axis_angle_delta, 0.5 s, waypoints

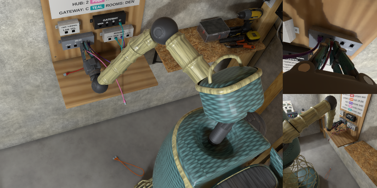R 881 154 1045, 96 -1 26, 2 100 -2, 12. Base. Camera -175 522 2260, 45 -35 -82, -46 -88 12

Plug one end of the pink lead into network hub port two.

position: 0.3 0.1 -0.2; rotation: -0.01 -0.75 -0.67 4.2; gripper: 0.0
base: 0.0 0.0 -0.1
